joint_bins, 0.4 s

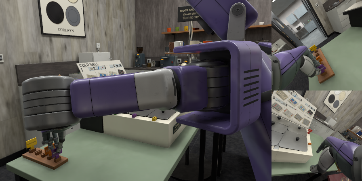R joints 138 102 -92 128 72 -65 34, 435 -401 243, 17 -2 -99, 98 -9 17, 32, tips 16 15 124, 15 80 125, 6 44 75, -10 40 66. L joints 115 68 -104 101 40 -53 77, 583 380 68, 12 4 -99, -92 -37 -12, 2, tips 15 -34 125, 24 -50 126, 6 -53 125, -10 -40 66. Torso joints 392. Base. Camera -158 569 426, 77 -61 -19, -63 -78 -2

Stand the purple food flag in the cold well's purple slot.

128 128 128 128 128 128 128 85 128 128 128 128 128 128 128 128 128 128 128 128 137 132 134 134 140 117 117 1 129 118 124 126 134 126 127 133 125 128 128 125 128 128 128 128
